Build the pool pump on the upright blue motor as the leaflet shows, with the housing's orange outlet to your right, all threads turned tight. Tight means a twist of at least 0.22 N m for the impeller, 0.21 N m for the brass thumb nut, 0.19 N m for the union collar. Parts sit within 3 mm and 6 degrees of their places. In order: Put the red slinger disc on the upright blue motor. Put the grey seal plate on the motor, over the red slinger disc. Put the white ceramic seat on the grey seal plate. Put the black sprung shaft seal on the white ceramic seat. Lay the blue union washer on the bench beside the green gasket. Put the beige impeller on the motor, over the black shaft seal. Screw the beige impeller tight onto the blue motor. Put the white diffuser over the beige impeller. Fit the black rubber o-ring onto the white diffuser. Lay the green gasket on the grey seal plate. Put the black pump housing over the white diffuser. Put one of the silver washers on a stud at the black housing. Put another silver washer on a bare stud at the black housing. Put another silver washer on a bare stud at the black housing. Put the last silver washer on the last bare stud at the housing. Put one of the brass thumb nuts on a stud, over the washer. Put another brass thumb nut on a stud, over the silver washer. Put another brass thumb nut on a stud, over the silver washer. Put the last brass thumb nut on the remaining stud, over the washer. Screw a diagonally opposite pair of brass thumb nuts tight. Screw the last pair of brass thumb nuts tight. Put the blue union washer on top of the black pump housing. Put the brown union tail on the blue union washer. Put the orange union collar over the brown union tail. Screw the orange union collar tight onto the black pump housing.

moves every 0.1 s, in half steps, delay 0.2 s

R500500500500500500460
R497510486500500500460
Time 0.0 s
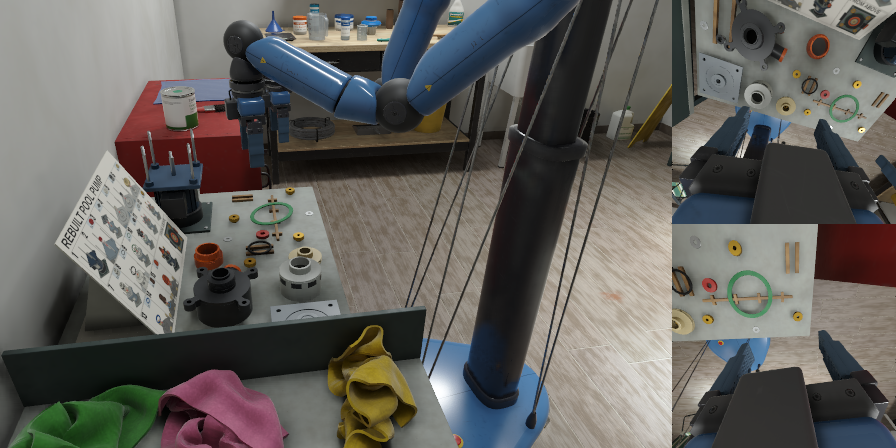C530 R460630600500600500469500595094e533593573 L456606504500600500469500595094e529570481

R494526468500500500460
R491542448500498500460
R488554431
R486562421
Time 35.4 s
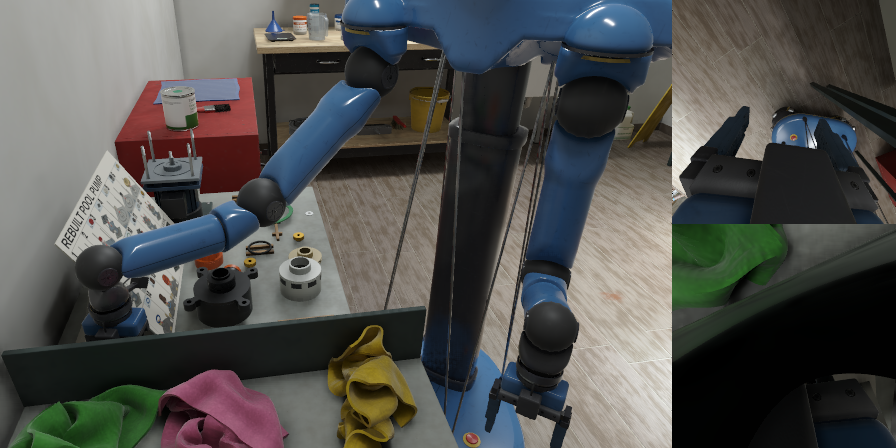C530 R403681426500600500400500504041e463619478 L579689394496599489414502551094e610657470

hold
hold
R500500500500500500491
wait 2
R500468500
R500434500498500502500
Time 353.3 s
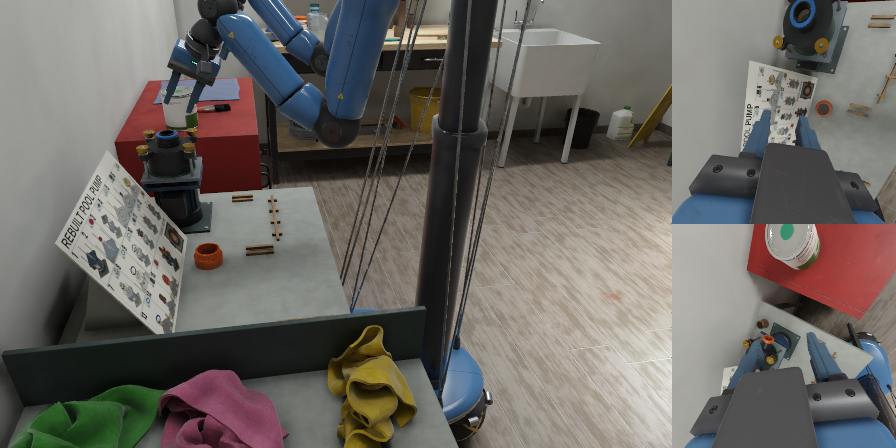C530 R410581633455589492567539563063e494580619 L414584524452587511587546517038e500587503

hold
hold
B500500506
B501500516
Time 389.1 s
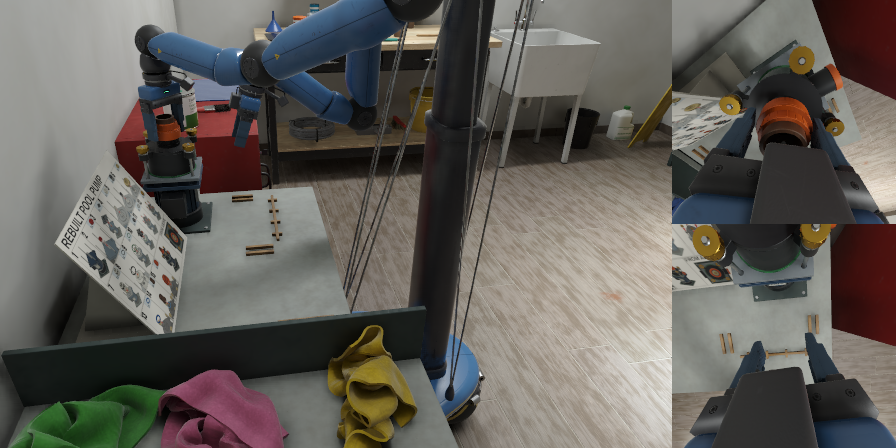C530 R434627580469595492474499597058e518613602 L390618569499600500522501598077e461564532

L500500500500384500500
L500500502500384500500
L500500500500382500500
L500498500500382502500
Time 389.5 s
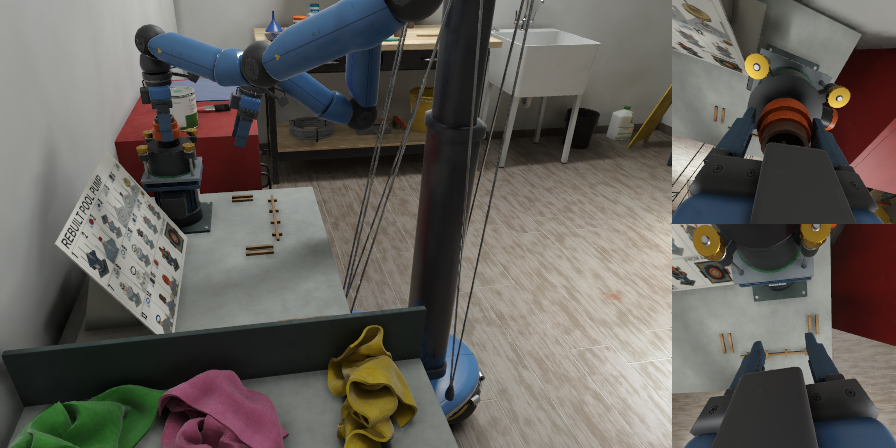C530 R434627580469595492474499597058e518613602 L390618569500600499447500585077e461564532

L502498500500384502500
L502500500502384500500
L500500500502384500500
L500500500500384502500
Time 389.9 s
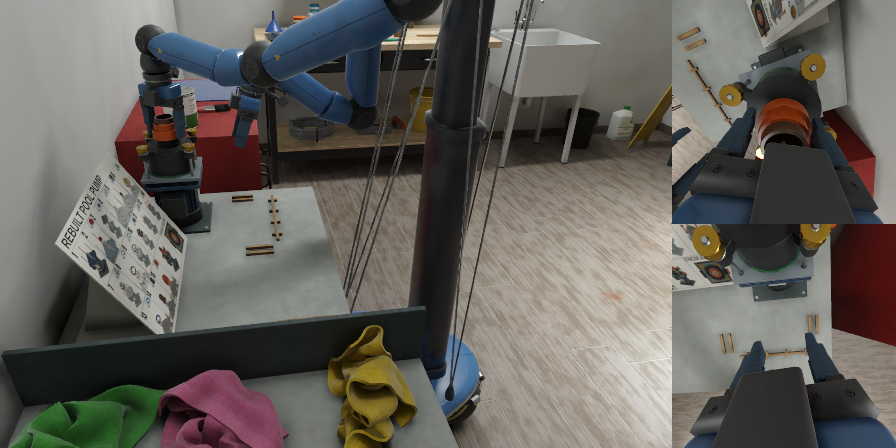C530 R434627580469595492474499597058e518613602 L390618569500600499401500512077e461564532

L500498500500382502500
L500500500500410500500
L500500500500458500500
hold
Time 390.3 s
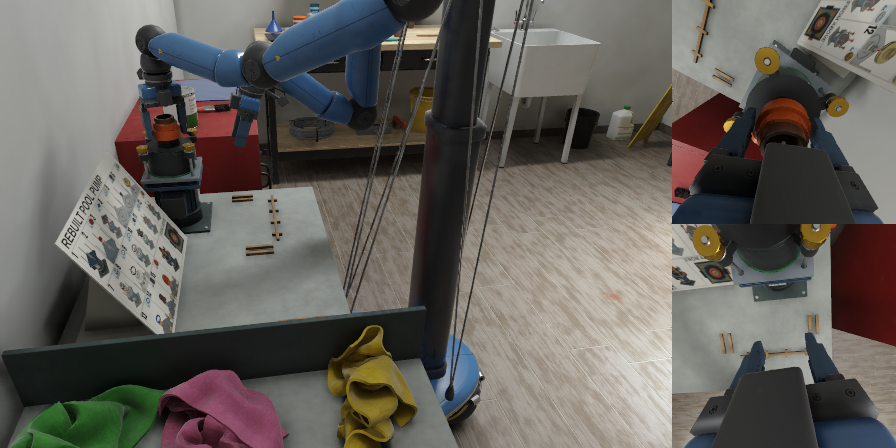C530 R434627580469595492474499597058e518613602 L390618569499600500427499432077e461564532

hold
L500498500500500500488
hold
hold
hold
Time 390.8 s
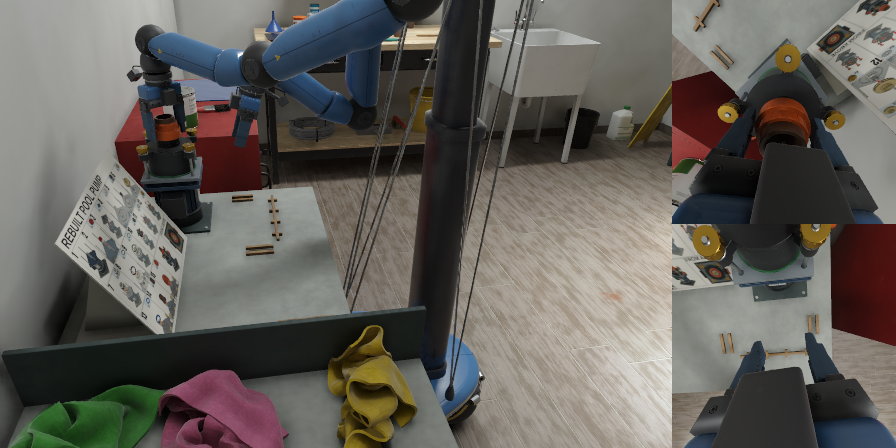C530 R434627580469595492474499597058e518613602 L390618569499600500434499425077e461564532

hold
L500500498
L500500498500508500500
L500500498500550500495
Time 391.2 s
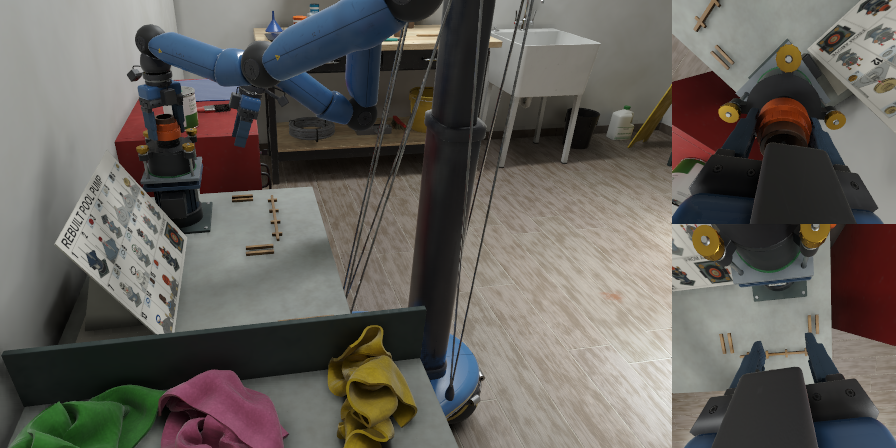C530 R434627580469595492474500597058e518613602 L390618569500600500434499425069e461564532

L500500498500594500500
L500500498500614500500
L500500498498616500500
L500500498498616500500
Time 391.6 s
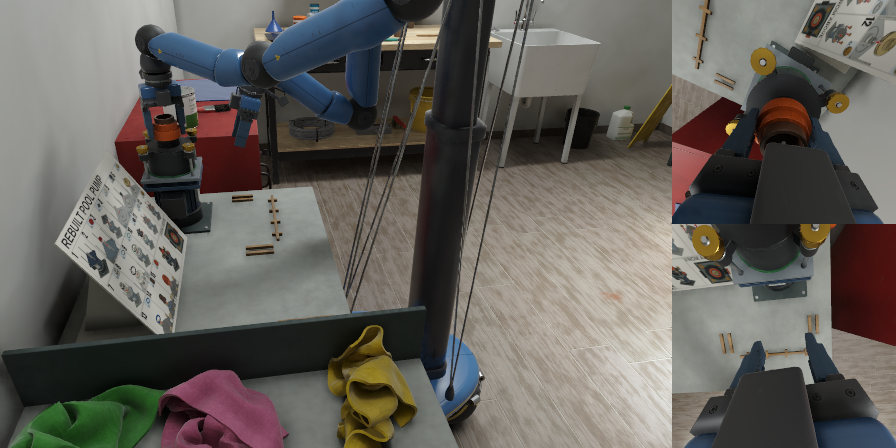C530 R434627580469595492474500597058e518613602 L390618569499600500403499475069e461564532

L500500498498612500500
L502500498498584500500
L502500498498554500500
L502500498498540500500
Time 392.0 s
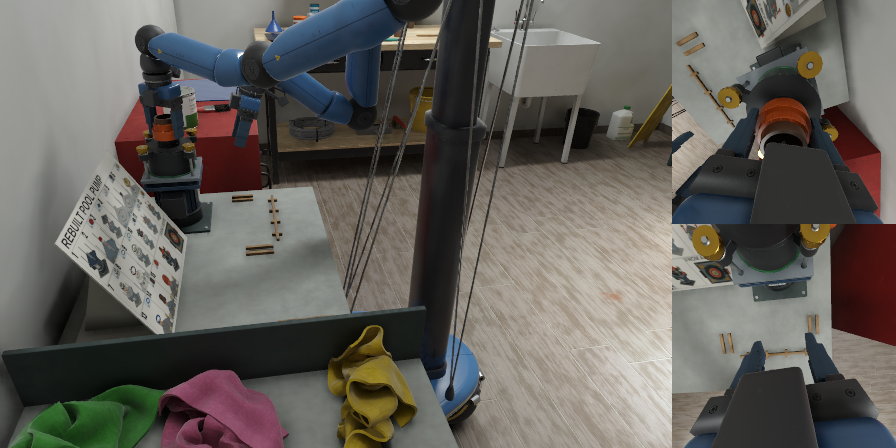C530 R434627580469595492474500597058e518613602 L390618569499600500414499550069e461564532

L502500498498538500500
L502500498498538500500
L502500498498544500500
L502500498498572500500
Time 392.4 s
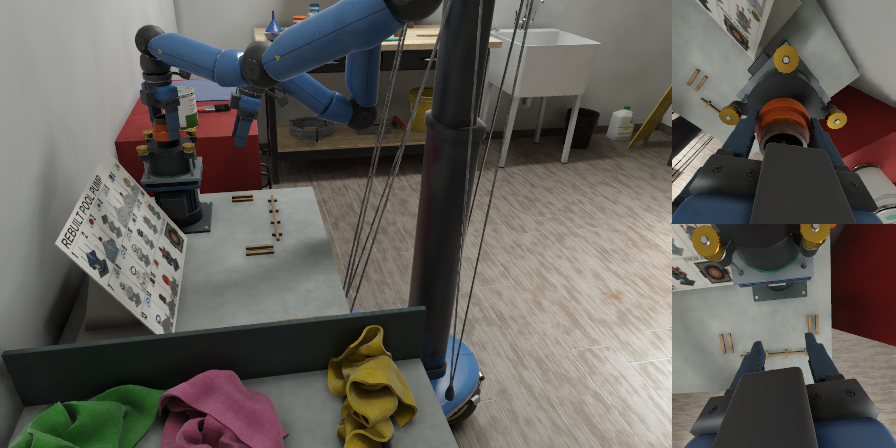C530 R434627580469595492474500597058e518613602 L390618569499600500433500574069e461565532

L502500498498596498500
L502500498498580498500
L502500498498554500500
L502500496498542500500
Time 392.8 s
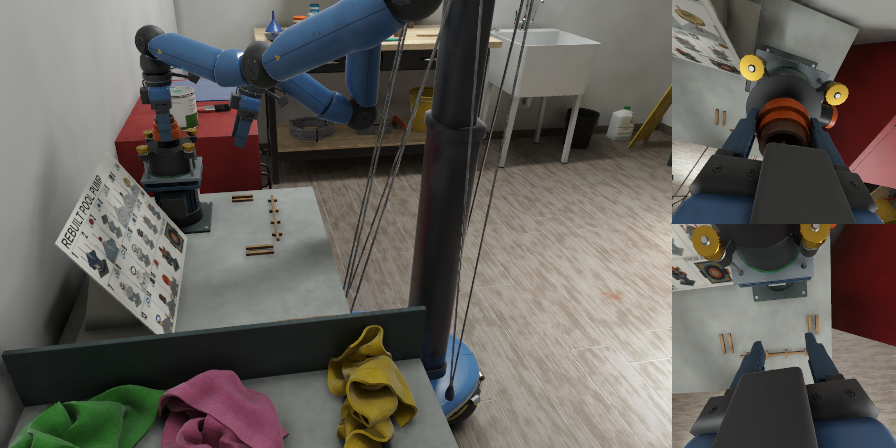C530 R434627580469595492474500597058e518613602 L390619569499600500485500599069e461564532

L502500496498540500500
L502500496498538500500
L502500496498544500500
L502500496498572500500
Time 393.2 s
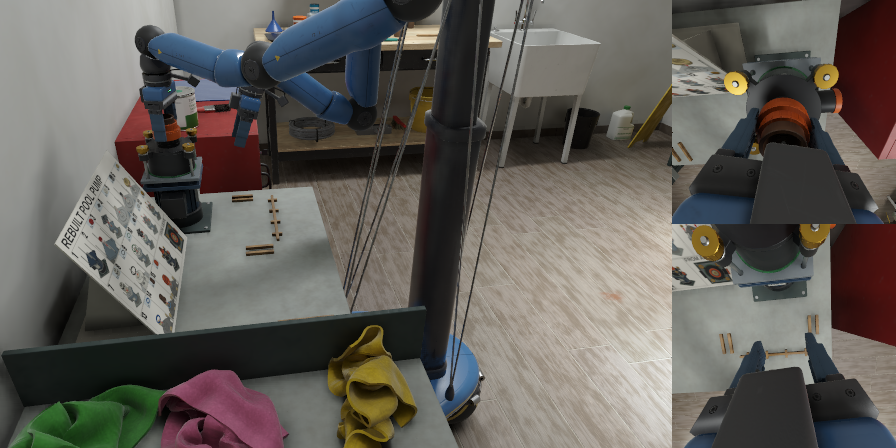C530 R434627580469595492474500597058e518613602 L390619569500600500520500598069e461565532

L502500496498600500500
L502500496498612500500
L502500496498616500500
L502500496498618500500
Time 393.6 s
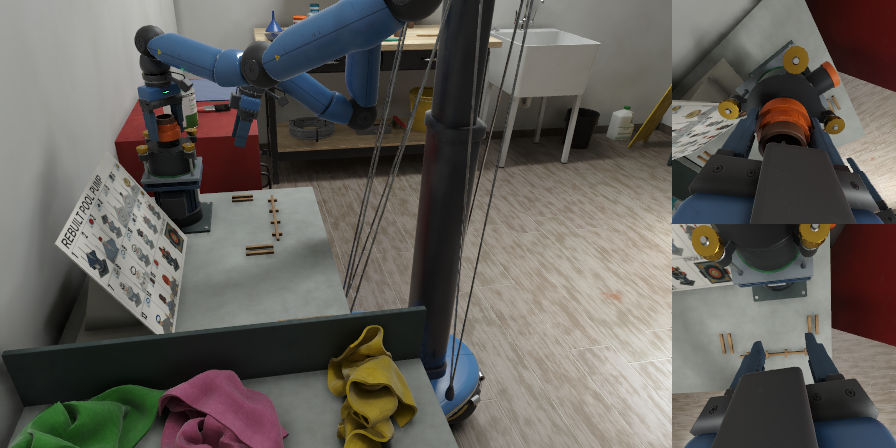C530 R434627580469595492474500597058e518613602 L390619570500600501575500566069e461564532

L502500496498618500500
L502500496498616502500
L500500496498610502500
L500500496498584502500
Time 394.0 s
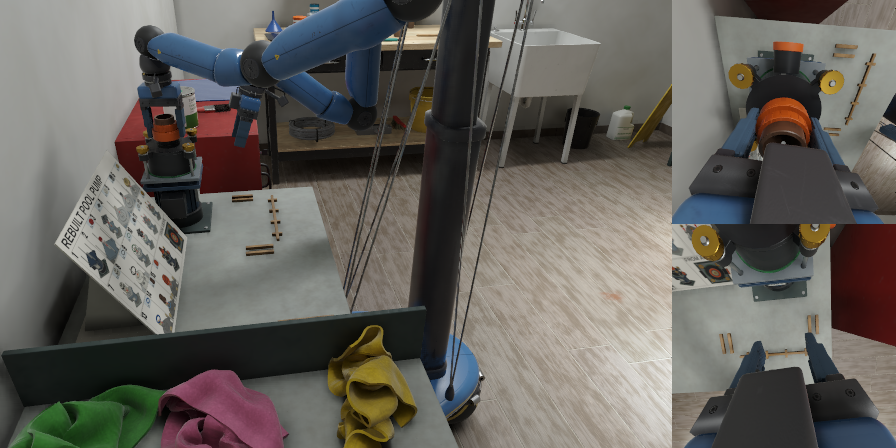C530 R434627580469595492474500597058e518613602 L390619570500600500596500473069e461564532

L500500496498556502500
L500500496498542502500
L500500496500538502500
L500500496500538502500
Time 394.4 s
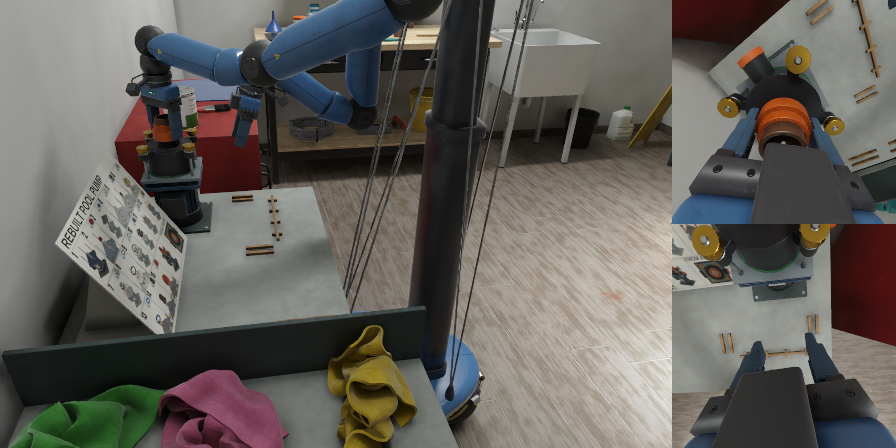C530 R434627580469595492474500597058e518613602 L390619570500600500578500438069e461564532

L500500496500544500500
L500500496500572500500
L500500496500594500500
L500500496500580500500
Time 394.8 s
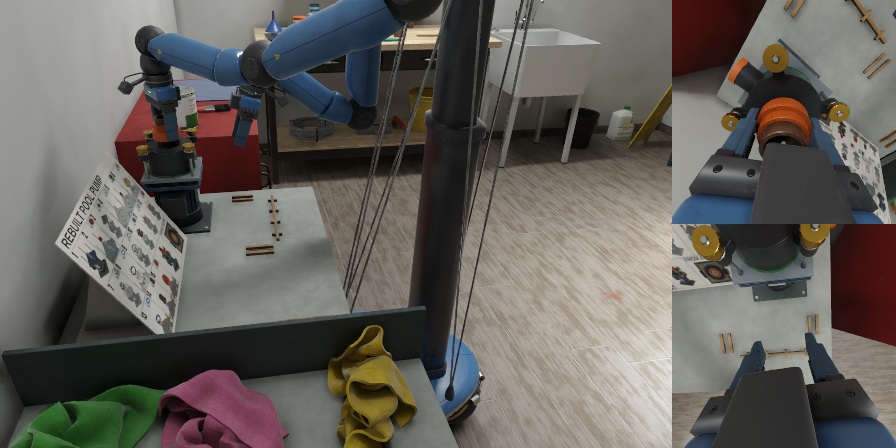C530 R434627580469595492474500597058e518613602 L390619569500600500547500412069e461564532

L500500496500554500500
L500500496500542500500
L500500496500538500500
L500500496500538500500
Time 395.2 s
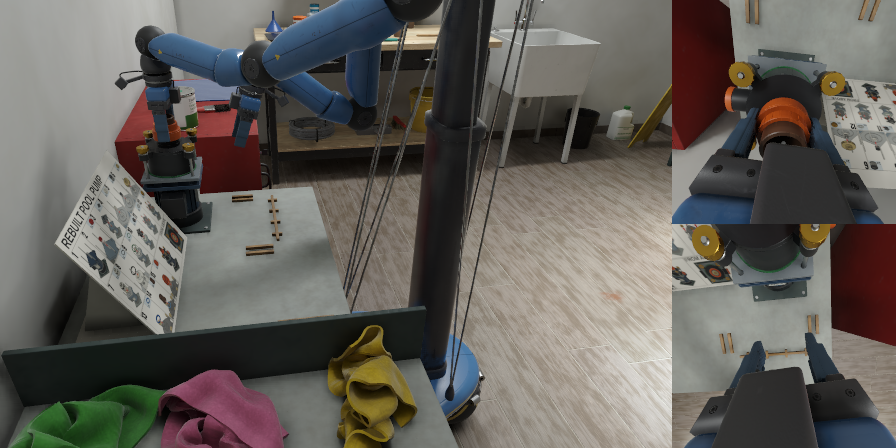C530 R434627580469595492474500597058e518613602 L390619569500600500500500400069e461564532

L500500496500536500500
L500500498500522500500
hold
hold
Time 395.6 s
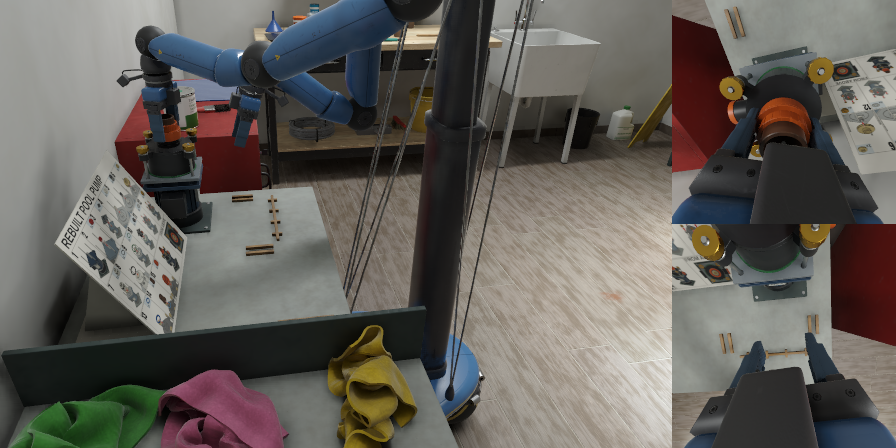C530 R434627580469595492474500597058e518613602 L390619569500600500476500403069e461564532

L500500496500500500510
L500500496500500500508
L500500496500498500500
hold
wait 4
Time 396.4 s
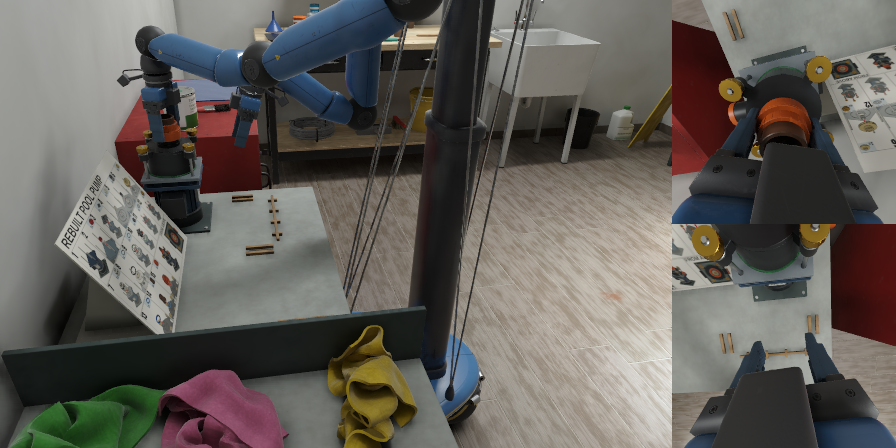C530 R434627580469595492474500597058e518613602 L390619569500600500476500403069e461564532

L500500498
hold
L500498502500492500500
L500498502500450500500
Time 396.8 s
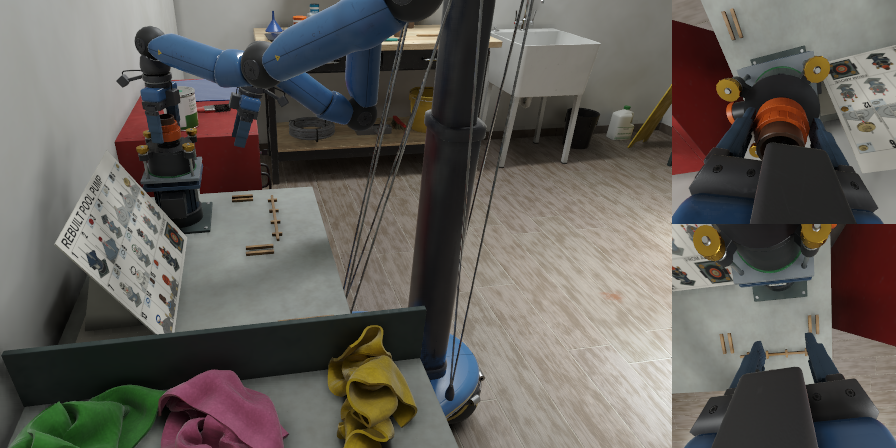C530 R434627580469595492474499597058e517613602 L390619569500600500476500403077e461564532

L500500502500406500500
L500500500500388502500
L500498498500384502500
L502498500500384500500
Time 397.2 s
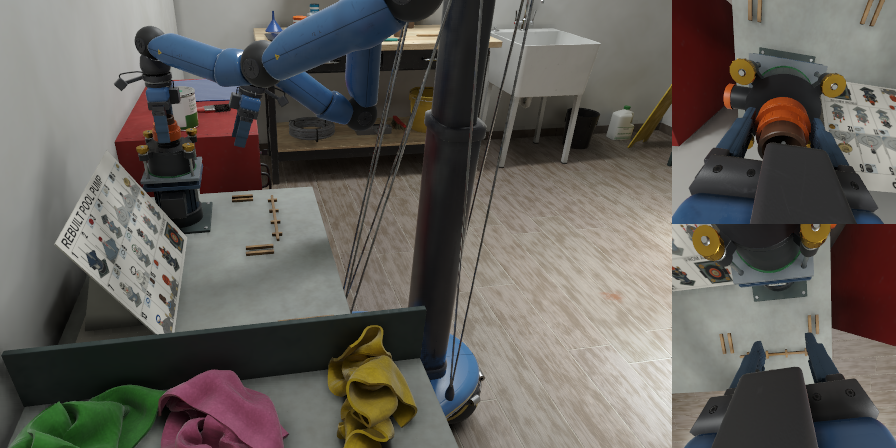C530 R434627580469595492474500597058e518613602 L390619569499600500534500406077e461564532

L502500500500384500500
L500500500500382500500
L500500500500382500500
L500498500500384500500
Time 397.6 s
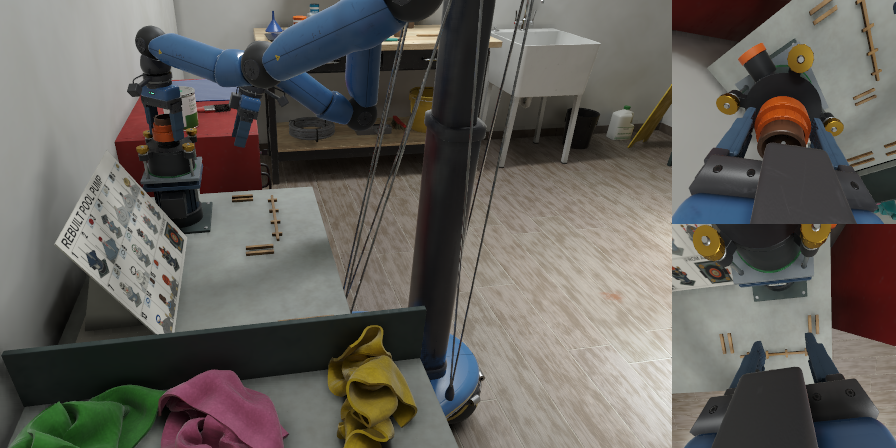C530 R434627580469595492474499597058e518613602 L390619569500600499595500468077e461564532

L500500500500384502500
L500500500500382502500
L502500500500384500500
L500498500502384500500
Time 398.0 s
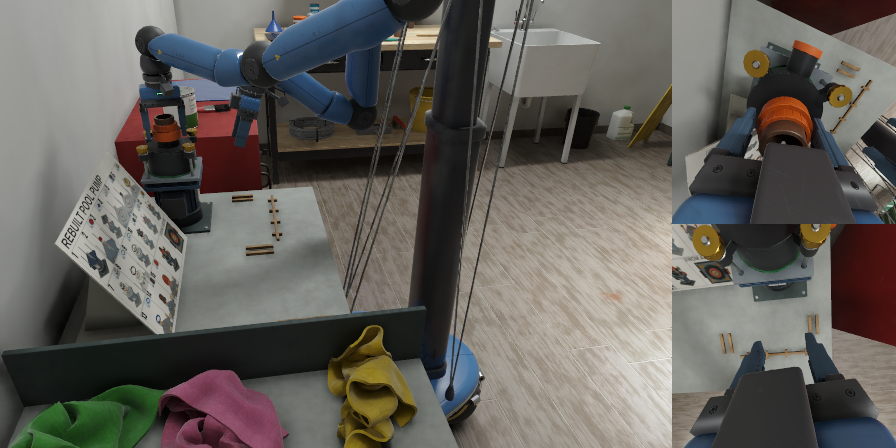C530 R434627580469595492474499597058e518613602 L390619569499600499584501554077e461564532

L500498500502382502500
L500500500500382500500
L502500500500384500500
L500498500500384500500
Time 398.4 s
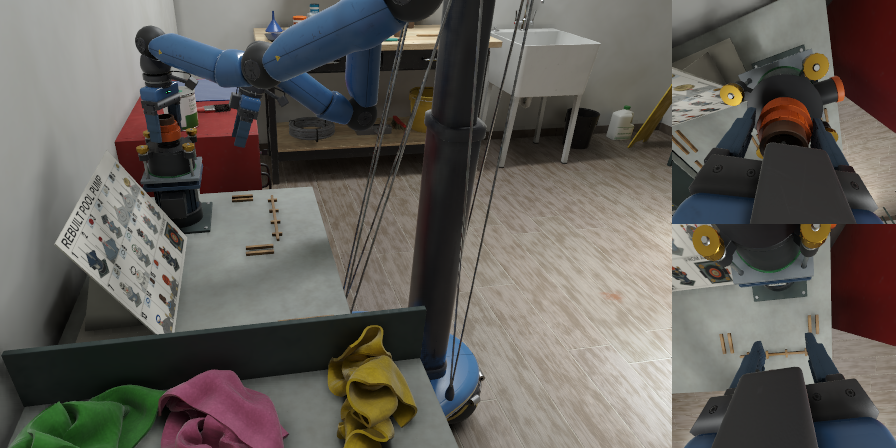C530 R434627580469595492474499597058e518613602 L390619569500600500511501599077e461564532

L500500500500384500500
L500500500500384502500
L500500500500384502500
L502498500502384500500
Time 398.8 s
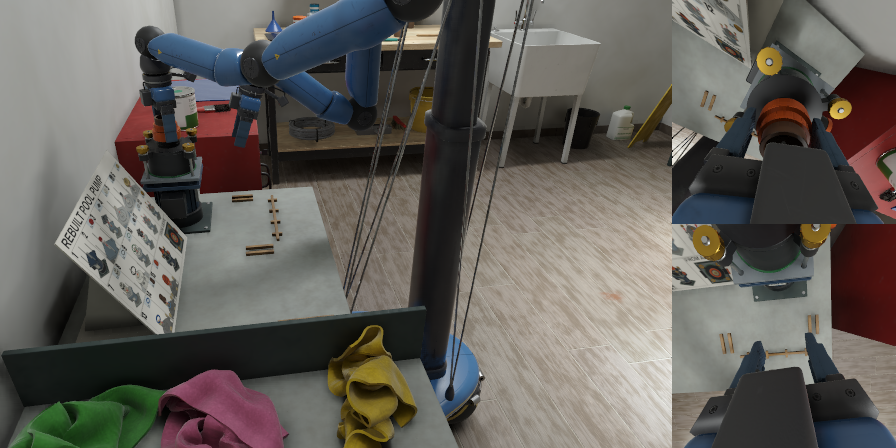C530 R434627580469595492474499597058e518613602 L390619569499600499422500563077e461564532

L500498500502382500500
L500500498500382500500
L500500500500384502500
L500500500500384502500
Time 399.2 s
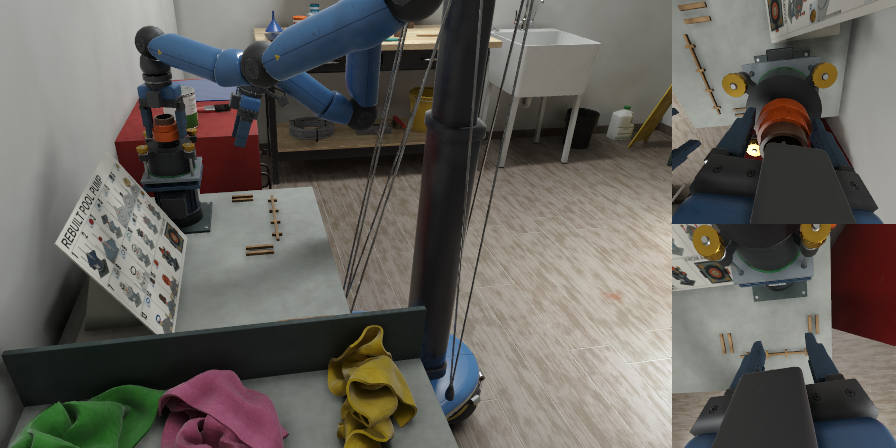C530 R434627580469595492474499597058e518613602 L390619569500600500401500489077e461564532

L502500500500392500500
L500498500500432500500
L500498500500476500500
hold
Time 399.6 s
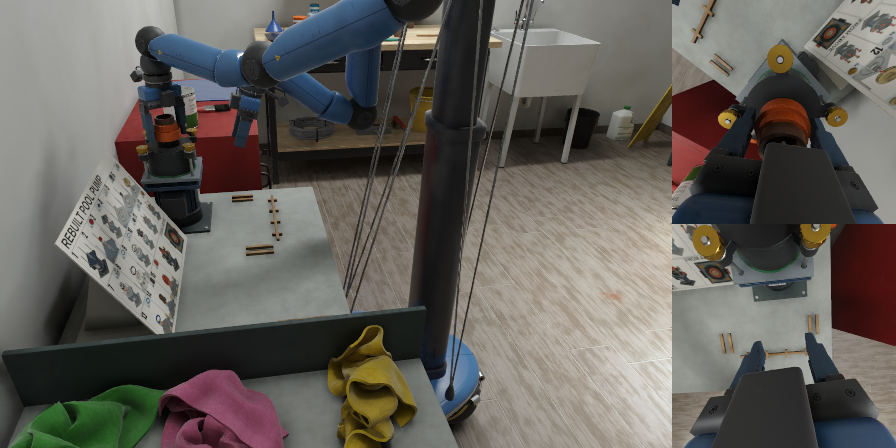C530 R434627580469595492474499597058e518613602 L390619569500600500433499426077e461564532

hold
L500500500500502500488
hold
L500500500500500500500
hold
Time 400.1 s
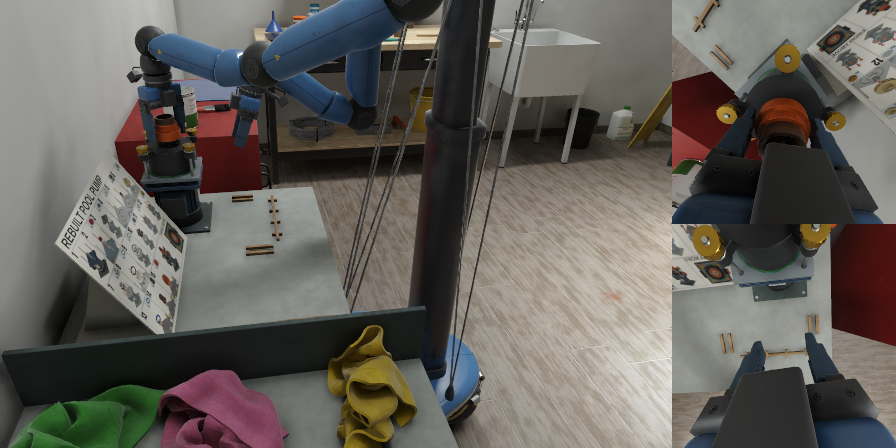C530 R434627580469595492474499597058e518613602 L390619569500600500434499425077e461564532

hold
L500498498
L500498498500508500495
L500498498500550500500
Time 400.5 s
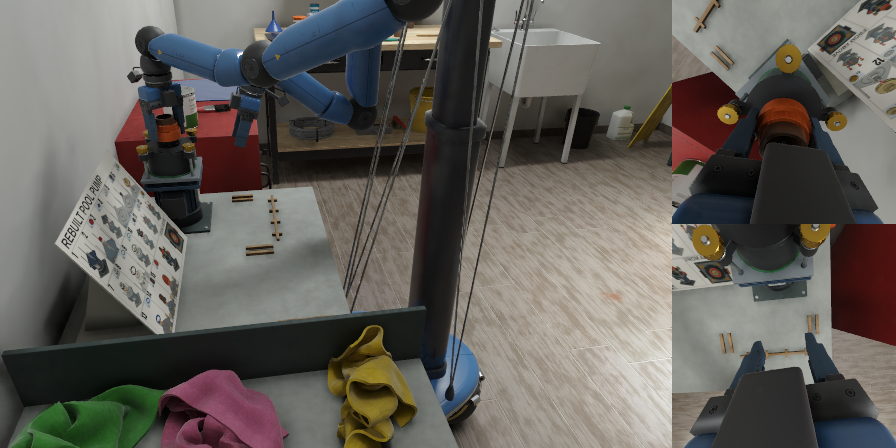C530 R434627580469595492474500597058e518613602 L390619569500600500434500425069e461564532

L500500498500594500500
L500500498500612500500
L500500498500616500500
L500500498500618500500
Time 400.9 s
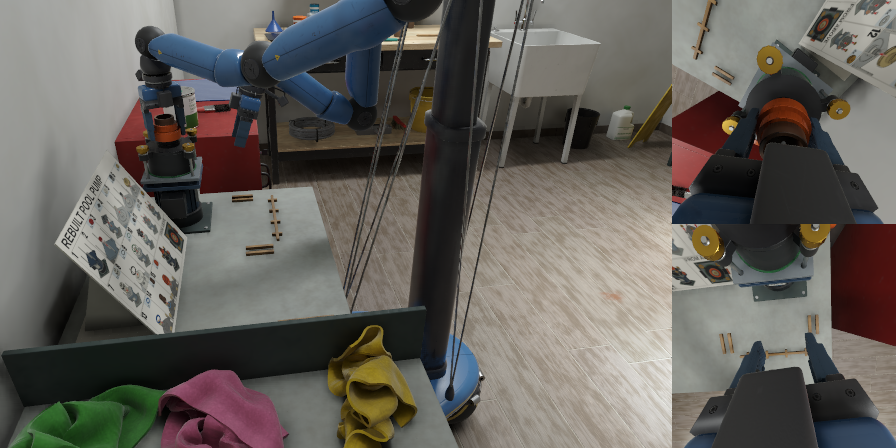C530 R434627580469595492474500597058e518613602 L390619569500600500407500464069e461564532

L500500498500616500500
L502500498500616500500
L502500498498618500500
L502500498498618500500
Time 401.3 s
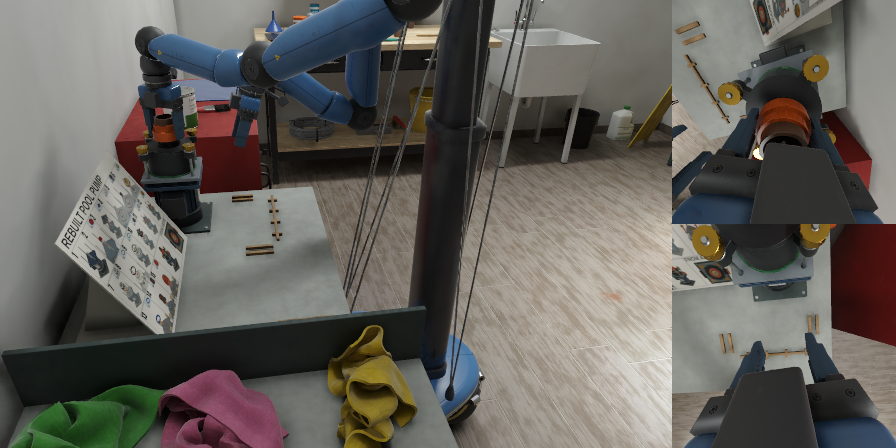C530 R434627580469595492474500597058e518613602 L390619569500600500413500550069e461564532

L502500498498616500500
L502500498498616500500
L502500498498616500500
L502500498498618500500
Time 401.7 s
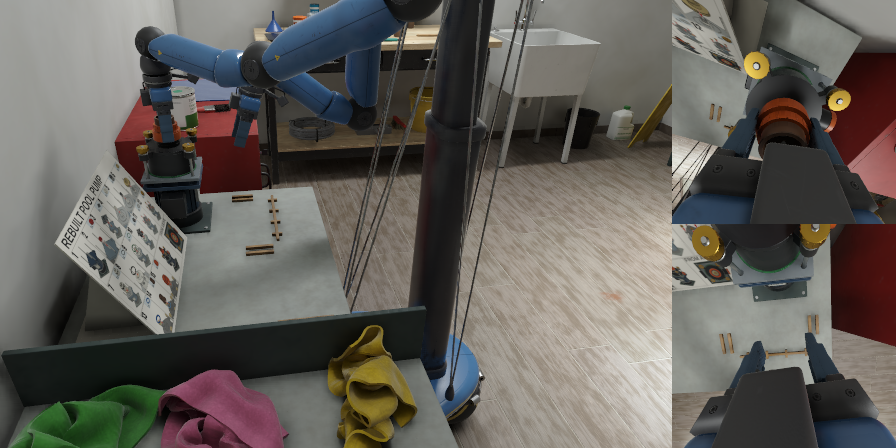C530 R434627580469595492474500597058e518613602 L390619569500600500484500599069e461564532

L502500496498618500500
L502500496498616500500
L502500496498616500500
L502500496498616500500
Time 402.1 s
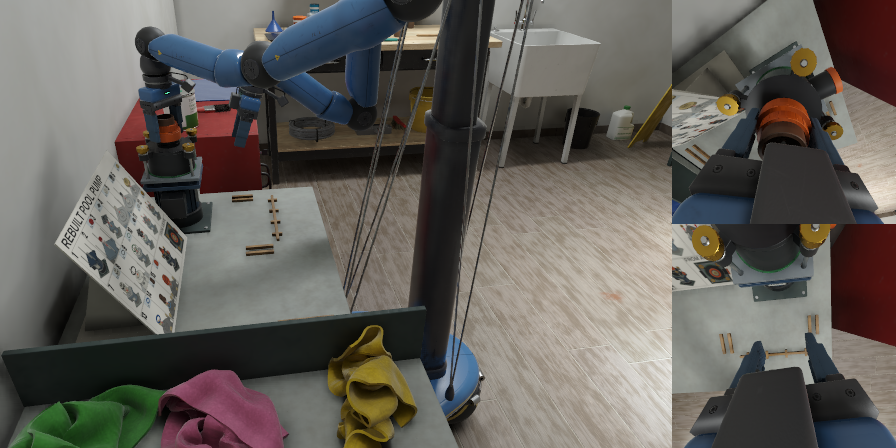C530 R434627580469595492474500597058e518613602 L390619570500600500567500574069e461564532

L502500496498618500500
L502500496498618500500
L502500496498616500500
L500500496498616500500
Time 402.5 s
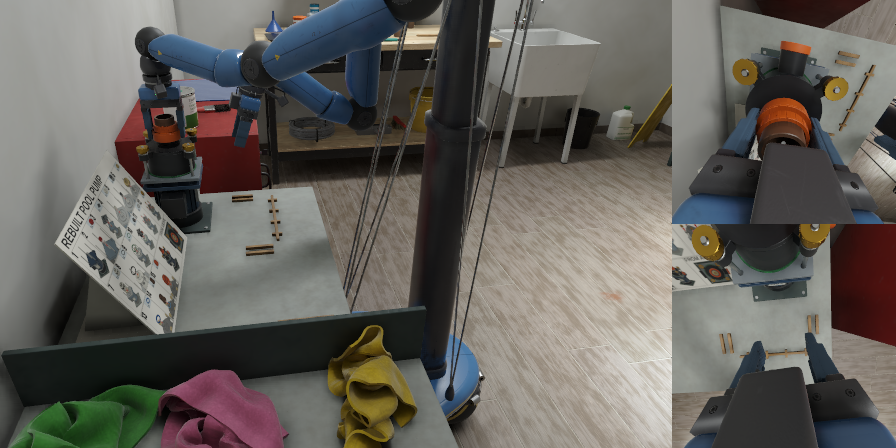C530 R434627580469595492474500597058e518613602 L390620570500600500600500494069e461564532

L500500496498616500500
L500500496498616500500
L500500496498618500500
L500500496498618500500
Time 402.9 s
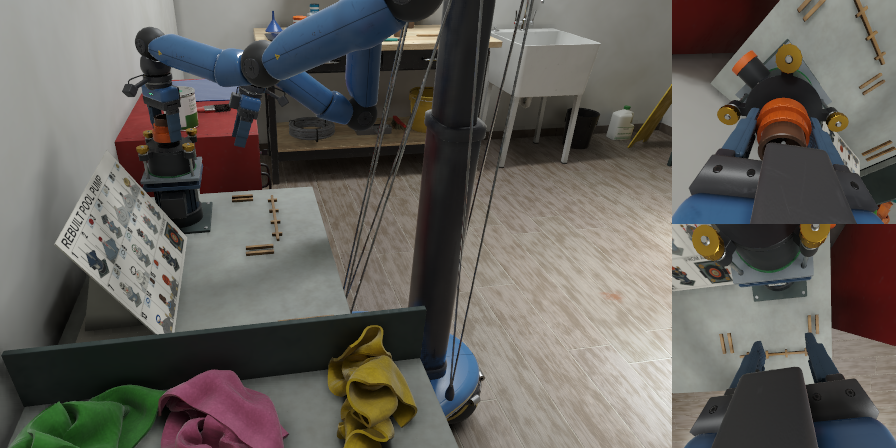C530 R434627580469595492474500597058e518613602 L390620570500600500558500419069e461564532

L500500496498608500500
L500500496498566502500
L500498496500524502500
hold
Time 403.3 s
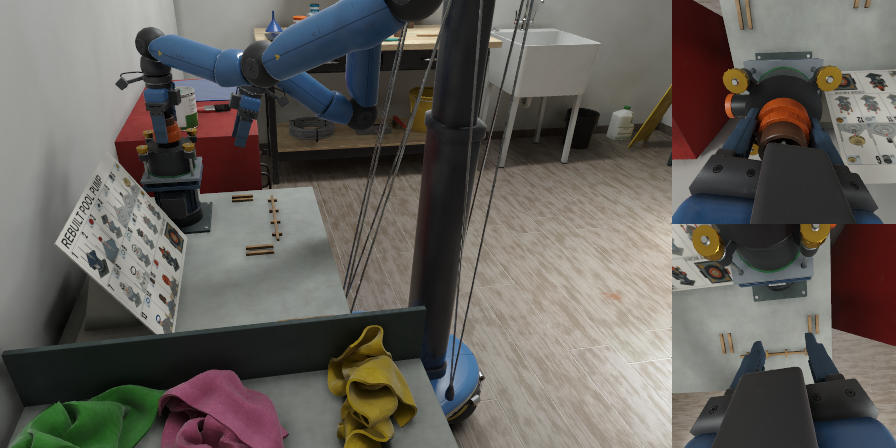C530 R434627580469595492474500597058e518613602 L390620569500600500481500402069e461564532

hold
L500498498498498500510
L500498498498498500508
hold
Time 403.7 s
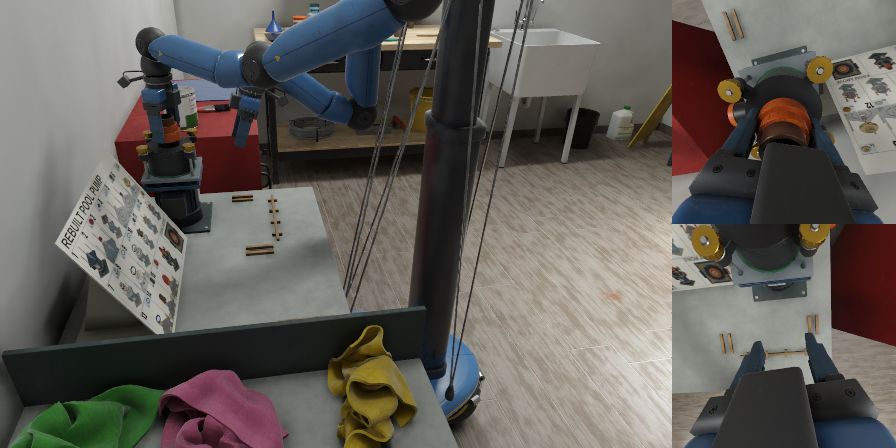C530 R434627580469595492474500597058e518613602 L390620569500600500476500403069e461564532

hold
L500500500500492500500
L500500500500452500500
L500500500500410502500
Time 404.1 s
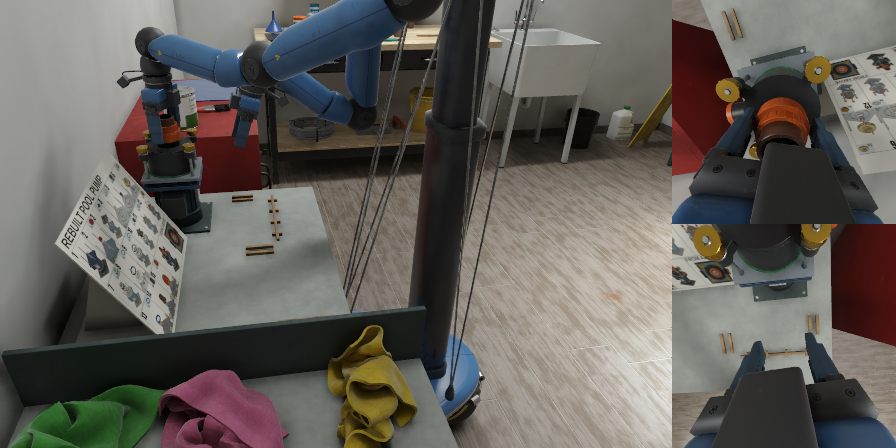C530 R434627580469595492474499597058e517613602 L390620569500600499477499403077e461564532

L500498500500392502500
L502500500500388500500
L500500500500388500500
L500500500500388500500
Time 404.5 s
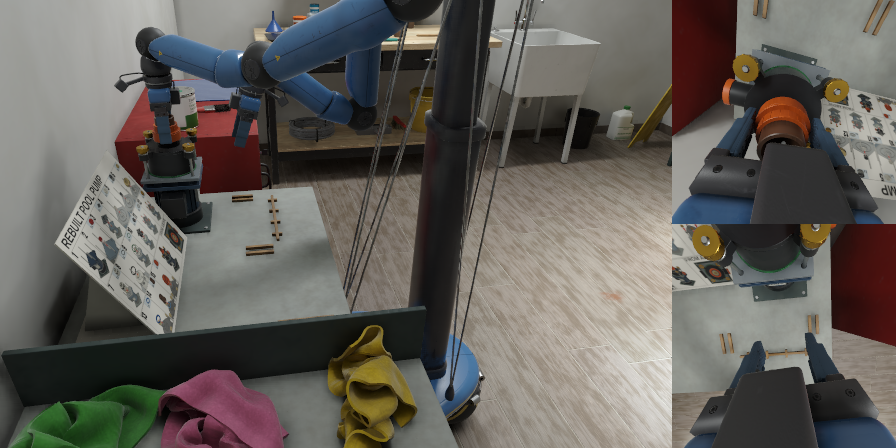C530 R434627580469595492474499597058e518613602 L390620569500600499543500409077e461564532

L500498500500388502500
L500498500500388502500
L502500500500388500500
L502500500502388500500
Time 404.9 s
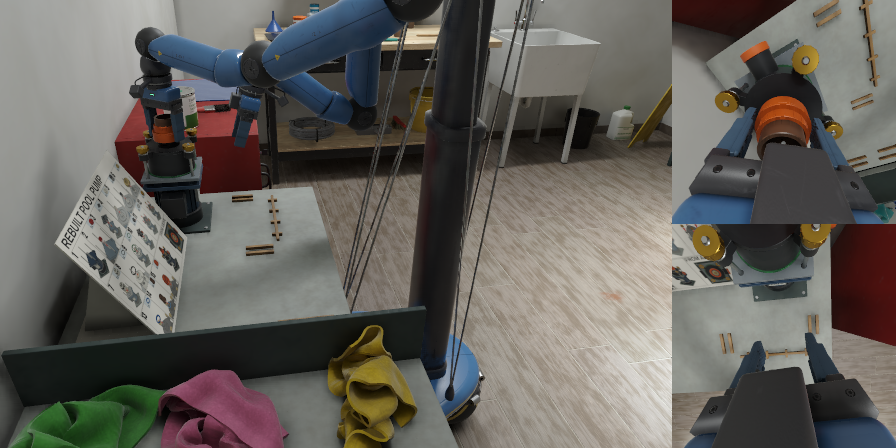C530 R434627580469595492474499597058e518613602 L390620569499600499596500473077e461564532

L500500500502386500500
L500500500500388500500
L500498500500388500500
L500498500500388500500
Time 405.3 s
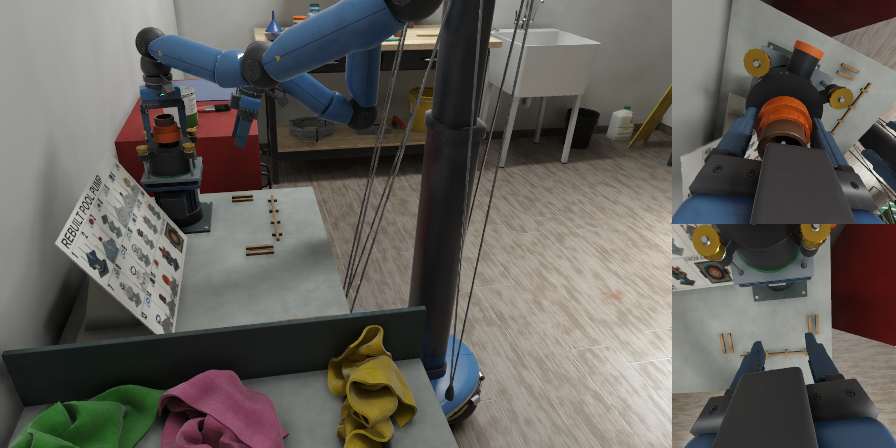C530 R434627580469595492474499597058e518613602 L390620569500600500583500556077e461564532

L500500500500388500500
L500500500500396502500
L500498500500434502500
hold
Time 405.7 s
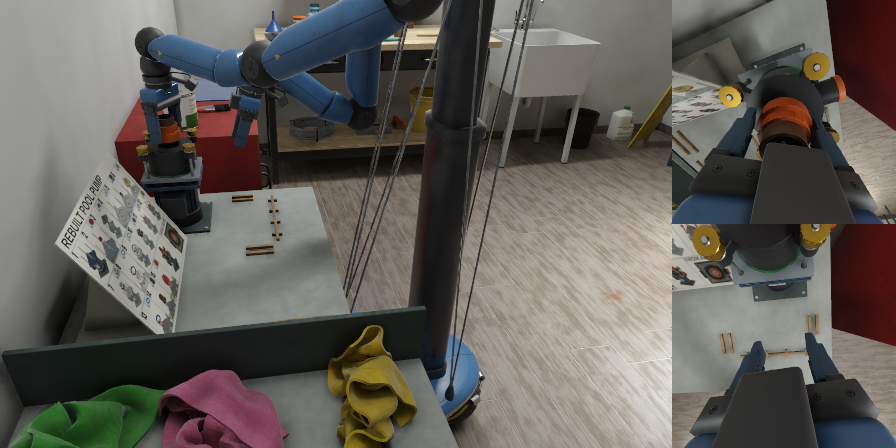C530 R434627580469595492474499597058e518613602 L390620569500600499513501599077e461564532

hold
hold
L502500500500500500489
hold
hold
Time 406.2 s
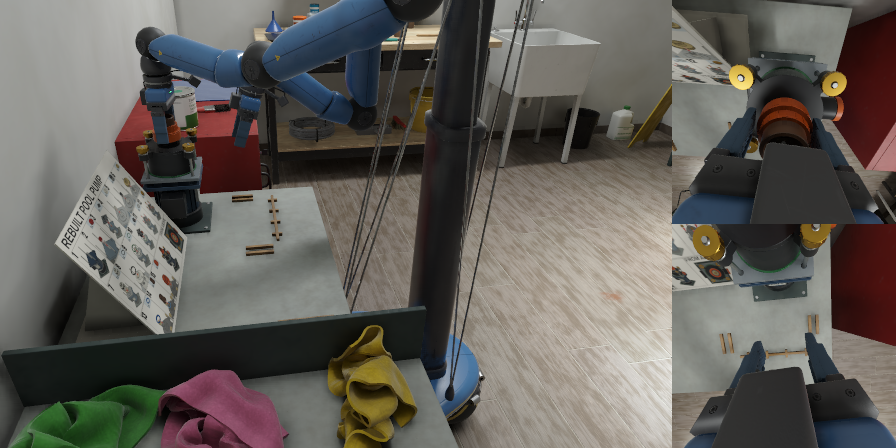C530 R434627580469595492474499597058e518613602 L390620569499600499494500600077e461565532

hold
hold
hold
L500500498500524500500
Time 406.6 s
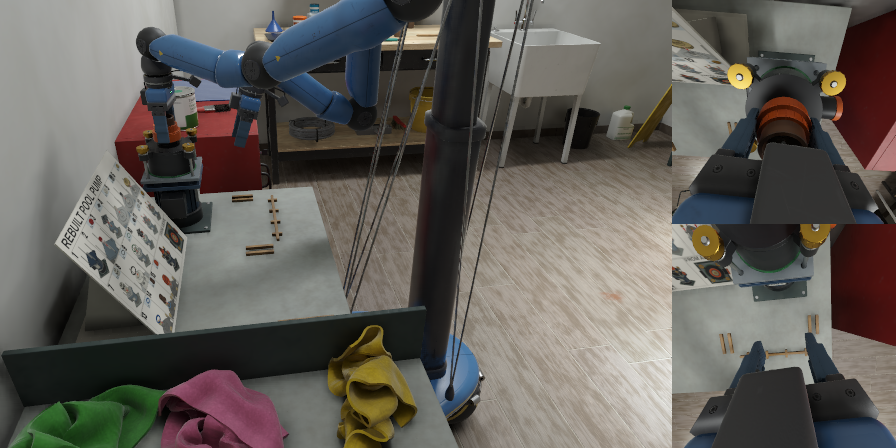C530 R434627580469595492474500597058e518613602 L390620569499600500494500600069e461565532

L500500498500568498495
L500500498500598498500
L500500498500606500500
L500500498500608500500
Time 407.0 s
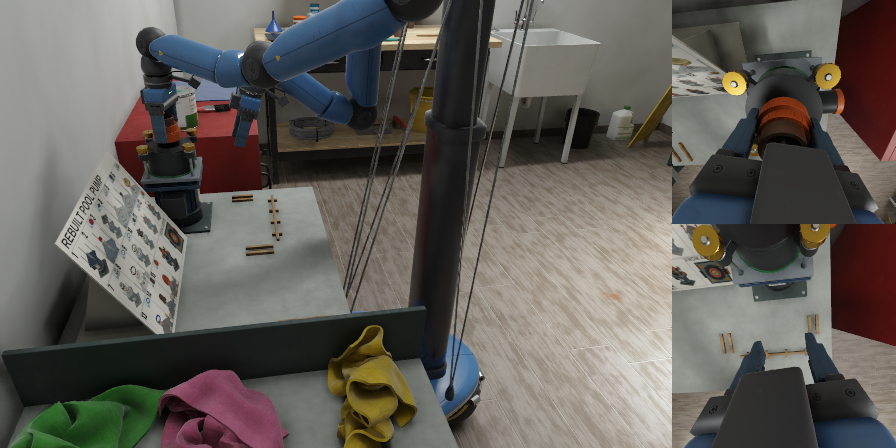C530 R434627580469595492474499597058e518613602 L390620569500600500528500596069e461564532

L500500498500608500500
L500500498498584500500
L500500498498540500500
hold
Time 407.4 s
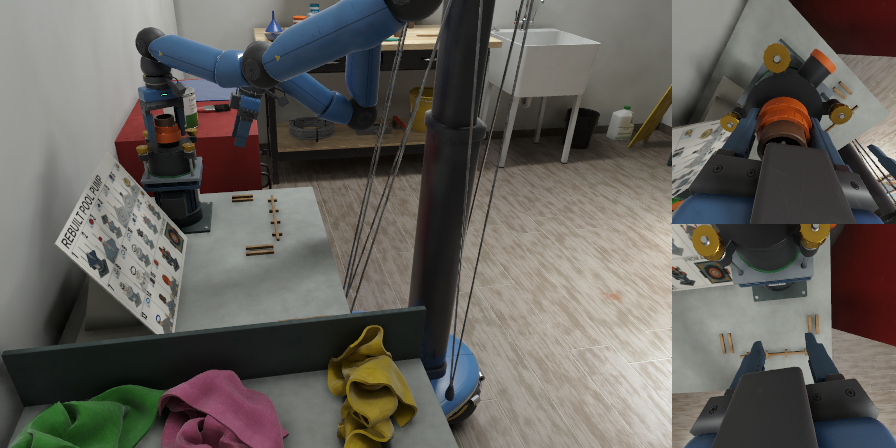C530 R434627580469595492474500597058e518613602 L390620569500600500588500547069e461564532

hold
L500500498500516500500
L500500498500532500500
L500500498500536500500
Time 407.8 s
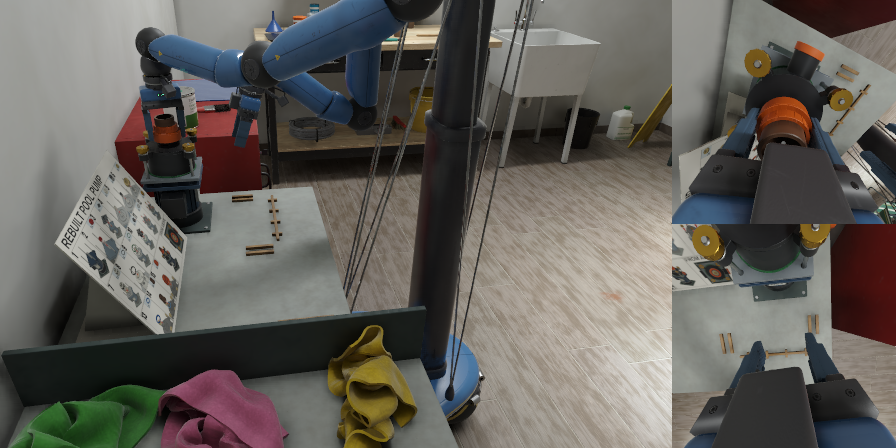C530 R434627580469595492474500597058e518613602 L390620569500600500593500536069e461564532

L500500498500536500500
L500500498500536500500
L500500498500536500500
L500500498500526500500
